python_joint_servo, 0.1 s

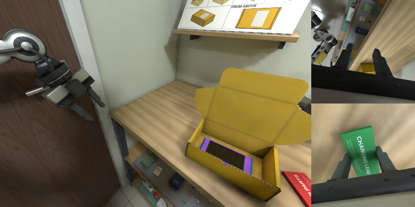R joints 87 64 -85 49 -93 91 -106, 471 -575 846, 0 0 -100, -100 -2 0, 53. L joints 125 58 -116 108 -62 67 -78, 443 192 958, 15 -38 -91, 83 -46 32, 44. Torso joints 305. Base. Head 0 34. Camera 129 0 1197, 83 0 -56, 0 -100 0
right.servo_j([1.513, 1.118, -1.483, 0.861, -1.619, 1.583, -1.852])
right.gripper.move(0.053)
left.servo_j([2.173, 1.009, -2.023, 1.884, -1.079, 1.161, -1.363])
left.gripper.move(0.044)
torso.move(0.305)
base.move(0.000, 0.000, 0.000)
head.move(-0.001, 0.594)

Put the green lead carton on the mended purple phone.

right.servo_j([1.524, 1.118, -1.482, 0.861, -1.623, 1.595, -1.852])
right.gripper.move(0.049)
left.gripper.move(0.045)
